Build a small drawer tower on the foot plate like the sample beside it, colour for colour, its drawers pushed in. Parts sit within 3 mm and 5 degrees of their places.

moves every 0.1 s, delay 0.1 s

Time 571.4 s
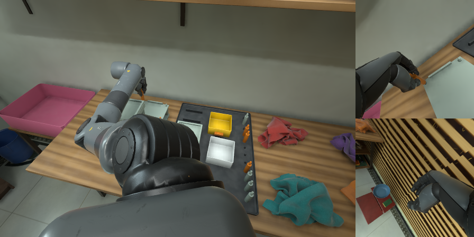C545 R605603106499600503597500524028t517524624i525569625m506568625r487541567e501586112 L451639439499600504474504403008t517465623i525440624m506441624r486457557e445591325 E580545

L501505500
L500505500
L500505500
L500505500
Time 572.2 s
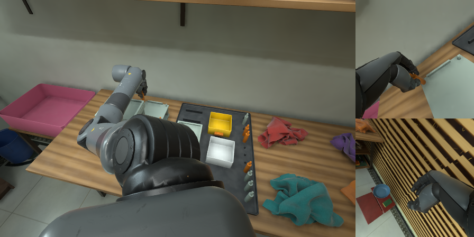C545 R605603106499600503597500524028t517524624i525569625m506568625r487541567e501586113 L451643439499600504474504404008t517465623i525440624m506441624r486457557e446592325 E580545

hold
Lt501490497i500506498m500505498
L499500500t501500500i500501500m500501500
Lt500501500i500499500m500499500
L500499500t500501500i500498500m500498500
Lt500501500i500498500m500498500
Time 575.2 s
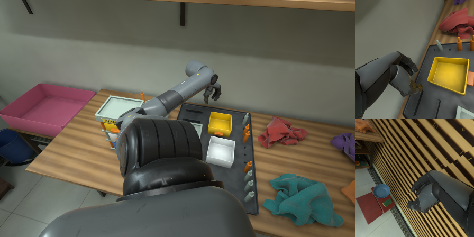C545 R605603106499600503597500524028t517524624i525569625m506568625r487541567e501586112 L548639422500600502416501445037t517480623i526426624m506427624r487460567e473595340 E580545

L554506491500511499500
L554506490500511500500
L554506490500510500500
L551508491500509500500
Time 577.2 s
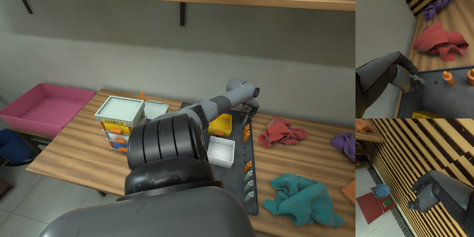C545 R605603106499600503597500524028t517524624i525569625m506568625r487541567e501586113 L592659414500600502404501472012t517467624i525439625m506439624r487460567e510595343 E580545

Lt501485494i499510496m500509496r500500498
Lt503473488i499515494m500513493r500500497
Lt504470486i499516493m500514493
L500497500t504470486i499516493m500515493r500500497
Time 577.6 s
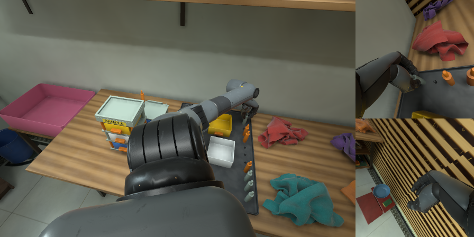C545 R605603106499600503597500524028t517524624i525569625m506568625r487541567e501586112 L591659414500600502404500472008t517466622i525442624m506441624r487460564e510595343 E580545

L500494500r500500497
L500491500t504471487
L500490500i499517493m500516492r500500497
L500493500
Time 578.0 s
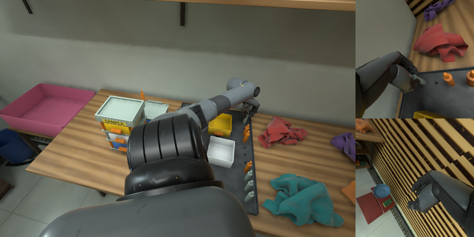C545 R605603106499600503597500524028t517524624i525569625m506568625r487541567e501586112 L591656414500600502404500472008t517465622i525442624m506441624r487460561e509595344 E580545

L500497500
Lt504473488i499516494m500515493r500499497
hold
hold
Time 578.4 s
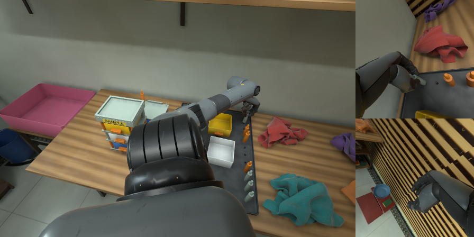C545 R605603106499600503597500524028t517524624i525569625m506568625r487541567e501586112 L591656414500600502404500472008t517466622i525442624m506441624r487459558e508595344 E580545

L499488500t504474489i499515494m500514493r500499499
L496476500t504475489r500498499
L488469500500501500500t504476490m500513494
L479469500i499514494
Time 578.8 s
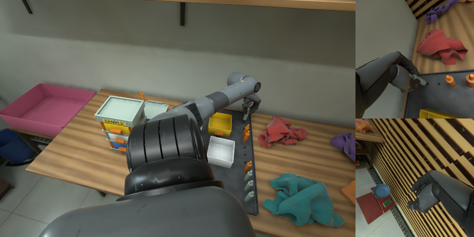C545 R605603106499600503597500524028t517524624i525569625m506568625r487541567e501586112 L589647414500600502404500472008t517466622i525442624m506441624r486457556e503594345 E580545

L469473500
L461480500500501499500
L454487500
L448492500
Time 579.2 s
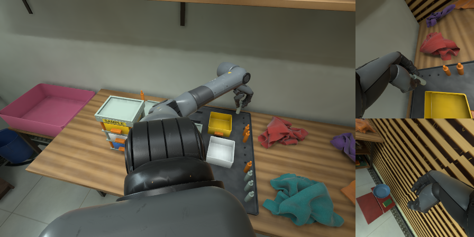C545 R605603106499600503597500524028t517524624i525569625m506568625r487541567e501586112 L573638414501600503404502473008t517466622i525442624m506441624r486457556e486593345 E580545

L445495500500501500500
L445497500
L445498500
L444499500499501501500
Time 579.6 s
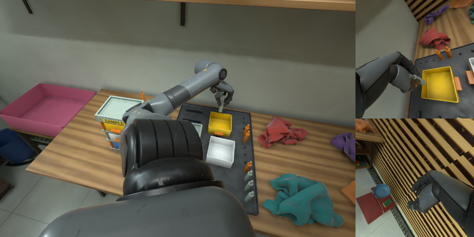C545 R605603106499600503597500524028t517524624i525569625m506568625r487541567e501586112 L549636414501600503403502474008t517466622i525442624m506441624r486457556e468593340 E580545

L444498500500502500500
L444498499
L445498500
L445498500500501500500
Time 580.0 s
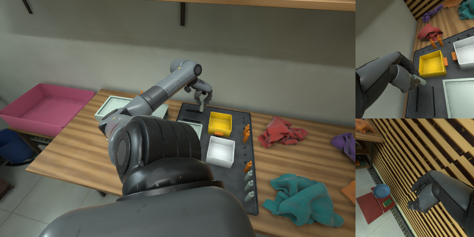C545 R605603106499600503597500524028t517524624i525569625m506568625r487541567e501586112 L524635414502600503403502476008t517466622i525442624m506441624r486457556e455592332 E580545

L445499500
L445499500499501501500
L445498500499501501500
L445497500500501500500
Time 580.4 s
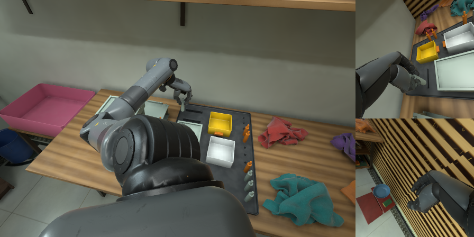C545 R605603106499600503597500524028t517524624i525569625m506568625r487541567e501586112 L500634414501600503403502477008t517466622i525442624m506441624r486457556e446590326 E580545

L444498500500501500500
L444498500500501500500e486489492
L445498499500501500500
L445498500
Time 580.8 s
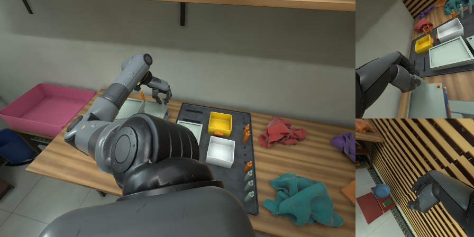C545 R605603106499600503597500524028t517524624i525569625m506568625r487541567e501586112 L475633413502600504402503479008t517466622i525442624m506441624r486457556e440586322 E580545

L445498500500501500500
L446498500
L452502500
L459505500500501501500
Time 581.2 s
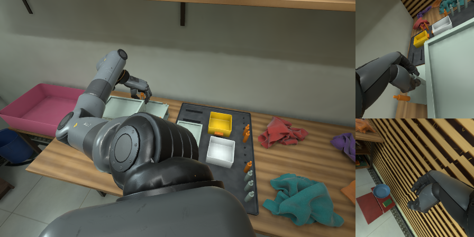C545 R605603106499600503597500524028t517524624i525569625m506568625r487541567e501586112 L452633413503600504402503480008t517466622i525442624m506441624r486457556e438582323 E580545

L473509500
L487510501
L496507501
L499502500
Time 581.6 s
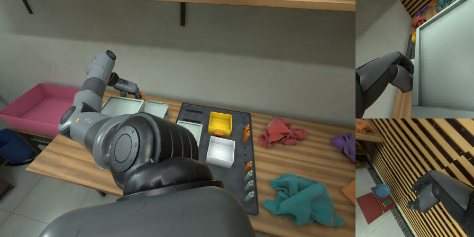C545 R605603106499600503597500524028t517524624i525569625m506568625r487541567e501586112 L444637413502600503402503481008t517466622i525442624m506441624r486457556e440580326 E580545

hold
hold
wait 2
L500501500
L500502499501500500500
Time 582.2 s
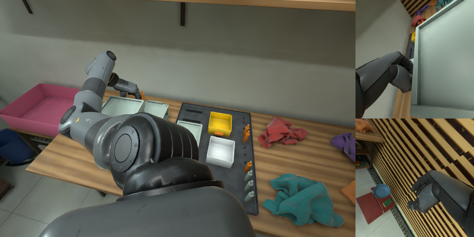C545 R605603106499600503597500524028t517524624i525569625m506568625r487541567e501586112 L444637413502600504402503481008t517466622i525442624m506441624r486457556e439581326 E580545

L500503499
L500504500
L500505500
L500506500
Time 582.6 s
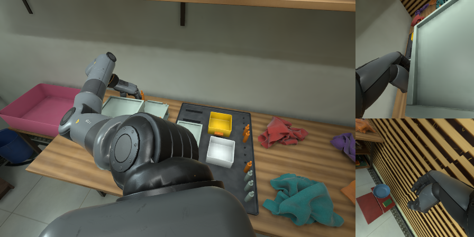C545 R605603106499600503597500524028t517524624i525569625m506568625r487541567e501586113 L444639413502600504402503481008t517466622i525442624m506441624r486457556e440581325 E580545

L500506500
L500505500
L500505500
L500505500
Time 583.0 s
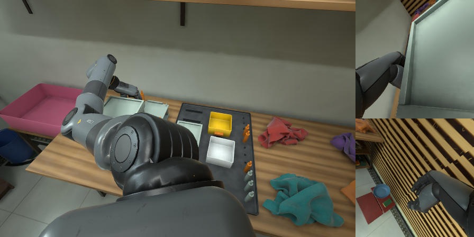C545 R605603106499600503597500524028t517524624i525569625m506568625r487541567e501586112 L444641413502600504402503481008t517466622i525442624m506441624r486457556e440582326 E580545

L500504500
hold
hold
Lt502482493i499511496m500510495
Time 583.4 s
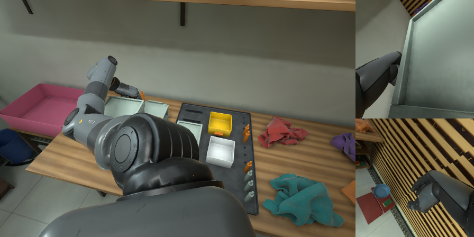C545 R605603106499600503597500524028t517524624i525569625m506568625r487541567e501586113 L444642413502600504402503481008t517466622i525442624m506441624r486457556e441582326 E580545

L500500500t501494498i500504499m500504499
L500499500t500501500i500499500m500499500
Lt500501500
L500499500t500501500i500498500m500498500
L500496500t500501500i500498500m500498500
L500487500t500505500i501493500m500494500r500501502
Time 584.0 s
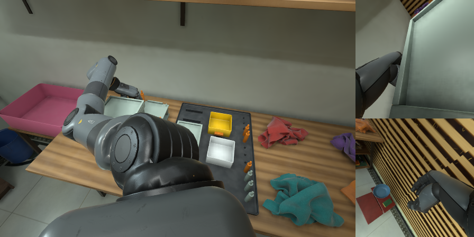C545 R605603106499600503597500524028t517524624i525569625m506568625r487541567e501586112 L444641413502600504402503481014t517469623i525439625m506438624r486457556e440582326 E580545

L500478500t500512500i501487500m500487500r500501505
L503471499m500489500r500501505
L507469499t500507501r500501505
L516474498r500501505e492494493
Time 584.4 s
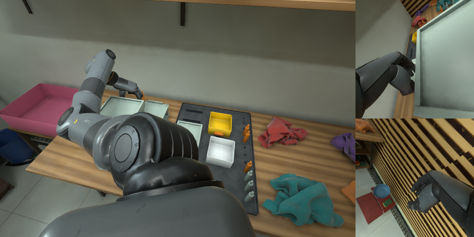C545 R605603106499600503597500524028t517524624i525569625m506568625r487541567e501586112 L445632413502600504402502481035t517479623i526427625m506427624r487458561e437579324 E580545

L527483496r500501505e494500491
L538492494499499500500e502515491
L546498494e507521492
L550502494
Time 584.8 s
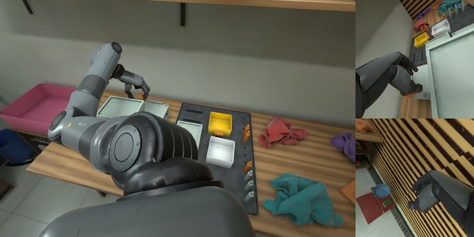C545 R605603106499600503597500524028t517524624i525569625m506568625r487541567e501586113 L461625411501600504402502480037t517480624i526426625m506426624r487459566e437584320 E580545

L552505493
L552507493500499500500
L551508493
L551509492499499499500
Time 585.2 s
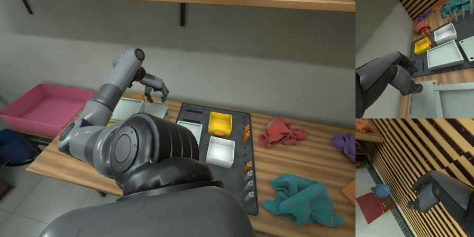C545 R605603106499600503597500524028t517524624i525569625m506568625r487541567e501586113 L481628408501600504402502479037t517480624i526426625m506426624r487459566e440590318 E580545

L552509492499499499500
L551508493500499500500
L551508493500499500500
L552508493500499500500
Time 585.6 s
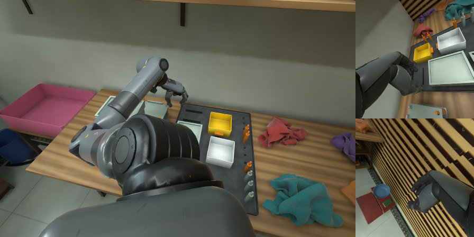C545 R605603106499600503597500524028t517524624i525569625m506568625r487541567e501586113 L503631405501600503403502477037t517480624i526426625m506426624r487459566e445594320 E580545

L551508493500499500500
L551508493500499500500
L551508493
L551508493500499500500
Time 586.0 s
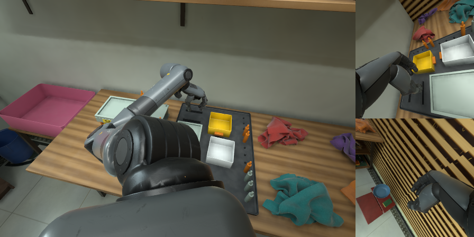C545 R605603106499600503597500524028t517524624i525569625m506568625r487541567e501586113 L526635402501600503403501476037t517480624i526426625m506426624r487459566e453598325 E580545

L551508493
L551508493500499500500
L551508493
L551508493500499500500
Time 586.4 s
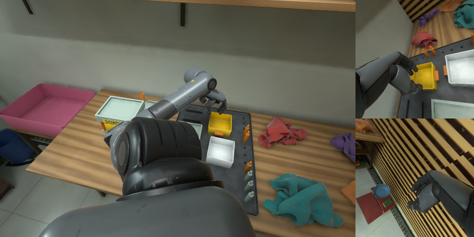C545 R605603106499600503597500524028t517524624i525569625m506568625r487541567e501586113 L551639398500600502403501474037t517480624i526426625m506426624r487459566e465601331 E580545

L552507493
L551508492500499499500
L550509493500499499500
L545510494500499500500
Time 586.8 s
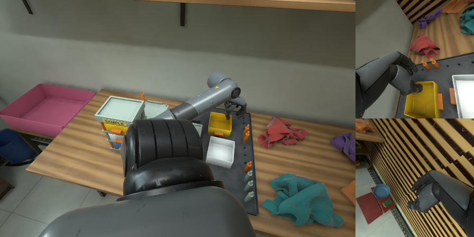C545 R605603106499600503597500524028t517524624i525569625m506568625r487541567e501586113 L572642396500600502404501473037t517480624i526426625m506426624r487459566e480604335 E580545

L538512494
L526514496
L513513498
L504508499
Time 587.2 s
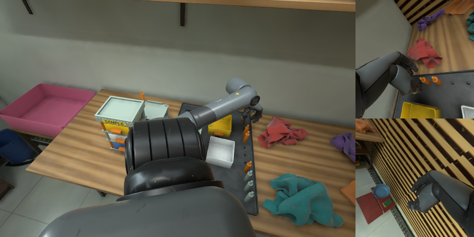C545 R605603106499600503597500524028t517524624i525569625m506568625r487541567e501586113 L586647394500600502404500472037t517480624i526426625m506426624r487459566e490605336 E580545

hold
L500500500
hold
hold
L499511500t500493500i499505500m500505500
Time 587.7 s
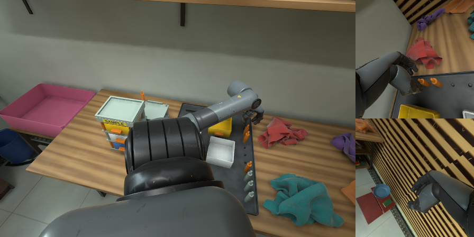C545 R605603106499600503597500524028t517524624i525569625m506568625r487541567e501586113 L587649394500600502404501472037t517480624i526426625m506426624r487459566e490605336 E580545

L499522500t500488500i499511500m500511500
L500524500t500487500i499512500m500512500
L501520500t500489500i499512500m500512500
L500513500t500496498i500503499m500502499
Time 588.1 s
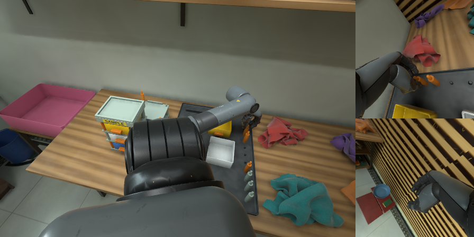C545 R605603106499600503597500524028t517524624i525569625m506568625r487541567e501586112 L587657393500600502404501472015t517469624i525437625m506437625r487459566e492607334 E580545

L499507500t501485495i499507498m500506497r500500498
L499504500500499500500t503473488i499512495m500511494r500500497
Lt504469486i499516494m500514494
Lm500514493r500500497
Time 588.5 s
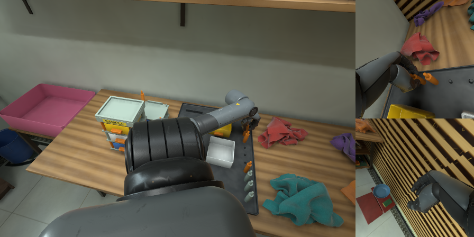C545 R605603106499600503597500524028t517524624i525569625m506568625r487541567e501586113 L587660394501600502404501472008t516464622i525439624m506440623r487459564e492607334 E580545

Li499517493m500515493r500500497
L500499500
L500495500r500500497
L500491500
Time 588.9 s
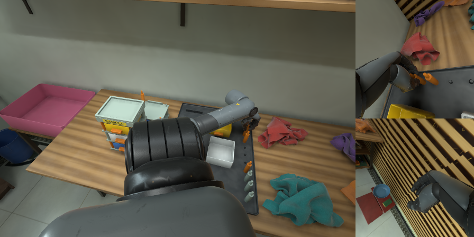C545 R605603106499600503597500524028t517524624i525569625m506568625r487541567e501586113 L587659394500600502404501472008t516464622i525439624m506440624r487459561e492607334 E580545

L500490500
L500493500r500499497
hold
hold
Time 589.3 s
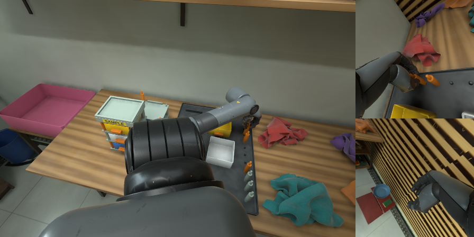C545 R605603106499600503597500524028t517524624i525569625m506568625r487541567e501586113 L587656394500600502404501472008t516464622i525439624m506440624r487458557e491607334 E580545

hold
hold
hold
R500498500 L500497500
R500491500e500492500 L500490500e500492500
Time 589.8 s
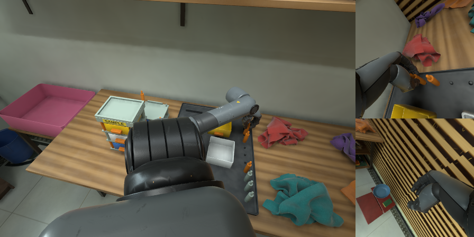C545 R605603106499600503597500524028t517524624i525569625m506568625r487541567e501586113 L587656394500600502404501472008t516464622i525439624m506440624r487458557e491606334 E580545

R500482500e500483500 L500483500e500483500
R500478500e500478500 L500478500e500478500
R499479500e500479500 L500479500e500479500
R500484500e499483500 L500484500e500483499
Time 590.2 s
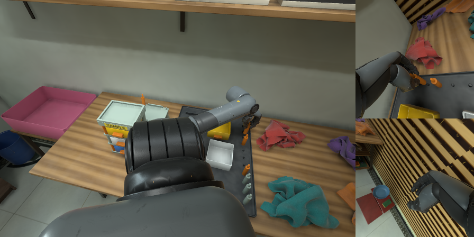C545 R605602106499600503597500524028t517524624i525569625m506568625r487541567e501586112 L587655394500600502404501472008t516464622i525439624m506440624r487458557e491606335 E580545

R500493500e499491500 L500493500e500491499
hold
hold
L500499500
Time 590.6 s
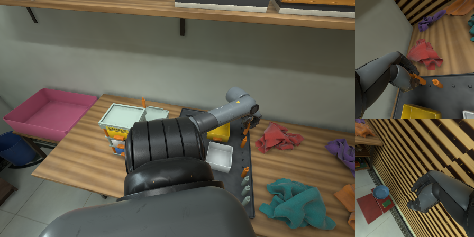C545 R605603106499600503597500524028t517524624i525569625m506568625r487541567e501586112 L587656394500600502404501472008t516464622i525439624m506440624r487458557e491606334 E580545

hold
L499498500
L494492502500499500500
L486485505500498500500t506471487r500499500
L472485510500497500500
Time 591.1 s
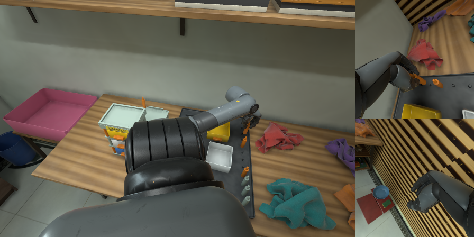C545 R605603106499600503597500524028t517524624i525569625m506568625r487541567e501586112 L585653394500600502404501471008t516464622i525439624m506440624r487458557e488606335 E580545

L460490514500495499500
L452495517500494499500
L450498518500493500500
L450498519500493500500
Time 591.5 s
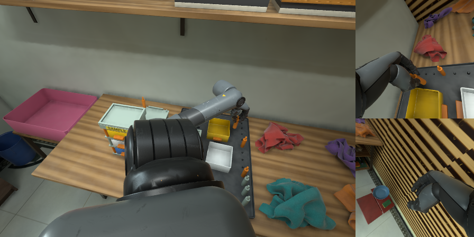C545 R605603106499600503597500524028t517524624i525569625m506568625r487541567e501586112 L567650401501600502407502463008t517464623i525439624m506440623r486457557e475604333 E580545

L450498519500493500500
L450498518501493500500
L449499518501492500500
L449499518500492500500
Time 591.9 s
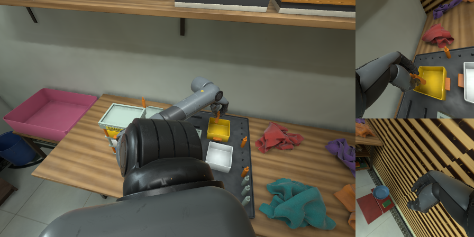C545 R605603106499600503597500524028t517524624i525569625m506568625r487541567e501586112 L545649409501600503412503453008t517464623i525439624m506440623r486457557e463602329 E580545

L449499519500492500500
L450499519500492500500
L450499518500492500500
L450498518501493500500
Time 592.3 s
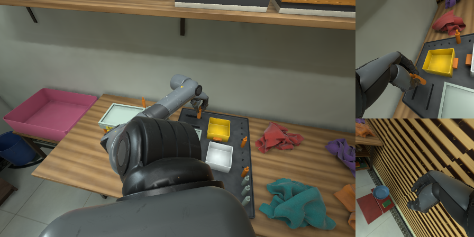C545 R605603106499600503597500524028t517524624i525569625m506568625r487541567e501586112 L522648417502600503418503443008t517464623i525439624m506440623r486457557e456600325 E580545

L449498518501493500500t504472487
L449498518501493500500
L450499518500493500500
L455498517500494500500
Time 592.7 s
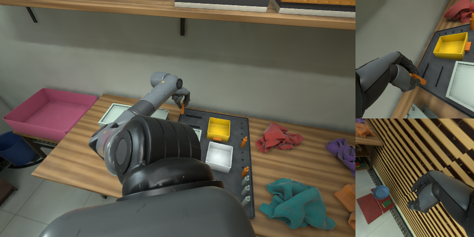C545 R605603106499600503597500524028t517524624i525569625m506568625r487541567e501586112 L500648425502600505425504434008t517464623i525439624m506440623r486457557e451596325 E580545

L462498515501495500500
L472499510
L483500506500498500500
L492500503
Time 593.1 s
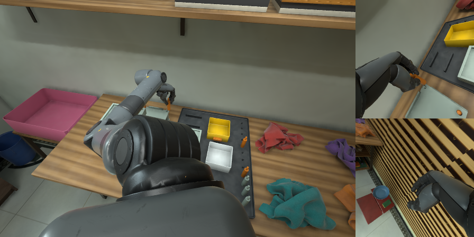C545 R605603106499600503597500524028t517524624i525569625m506568625r487541567e501586112 L485647430502600505429505430008t517464623i525439624m506440623r486457557e450594326 E580545

L498499501
hold
L500500500
hold
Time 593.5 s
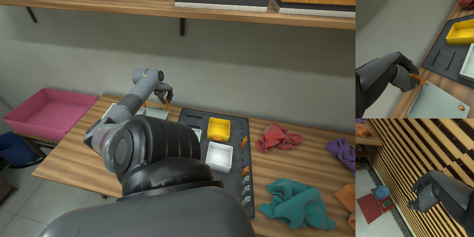C545 R605603106499600503597500524028t517524624i525569625m506568625r487541567e501586112 L484647431502600505429505429008t517464623i525439624m506440623r486457557e449594326 E580545

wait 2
L500501499
L500503499
L500504499
L500505500
L500506500
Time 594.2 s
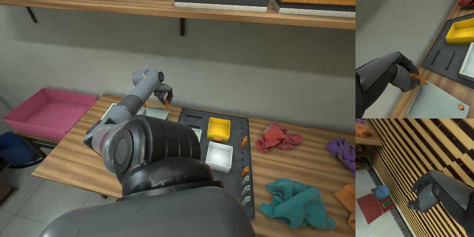C545 R605603106499600503597500524028t517524624i525569625m506568625r487541567e501586112 L484649430502600505429505429008t517464623i525439624m506440623r486457557e450594326 E580545

L500506500
L500505500
L500505500
L500505500
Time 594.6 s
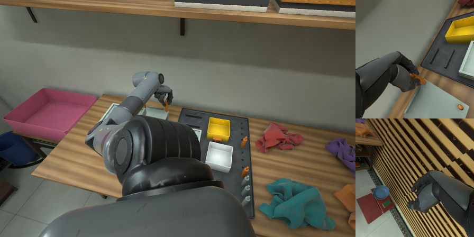C545 R605603106499600503597500524028t517524624i525569625m506568625r487541567e501586112 L484652430502600505429504429008t517464623i525439624m506440623r486457557e451595326 E580545

L500505500
L500504500
hold
Lt503472487i499518492
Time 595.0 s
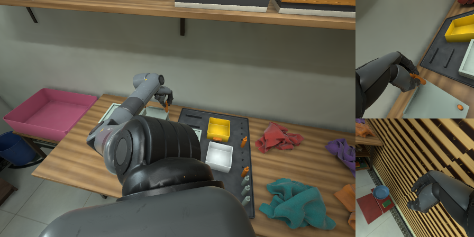C545 R605603106499600503597500524028t517524624i525569625m506568625r487541567e501586113 L484653431502600505429505429008t517464623i525439624m506440623r486457557e451595326 E580545

hold
Lt502477491i499515495m500511495
L500502500t501491497i500505498m500504498
L500501500t501500500i500499500m500499500
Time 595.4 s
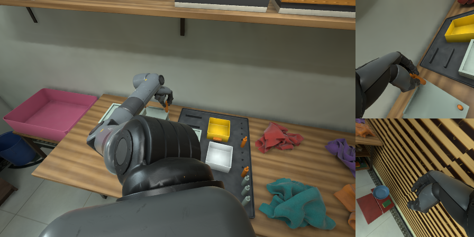C545 R605603106499600503597500524028t517524624i525569625m506568625r487541567e501586113 L484653431502600505429505429008t517465623i525439624m506440624r486457557e451595326 E580545

Lt501501500i500499500
L500500500t501502500i500498500m500499500
L500499500t500502500i500498500m500498500
L500497500t500506500i500495500m500495500r500500501
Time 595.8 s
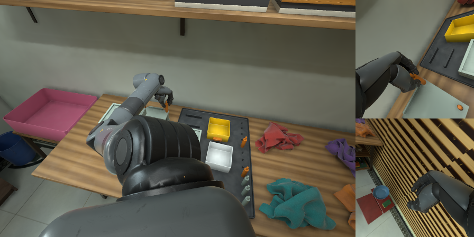C545 R605603106499600503597500524028t517524624i525569625m506568625r487541567e501586112 L484652430502600505429504429014t517468623i525436624m506437624r486457557e451595326 E580545

L500488500t500513500i501489500m500488500r500501505
L500478500r500503506
L501474498500502500500i501494500r500502507
L504474495500504500500m500498500r500501505
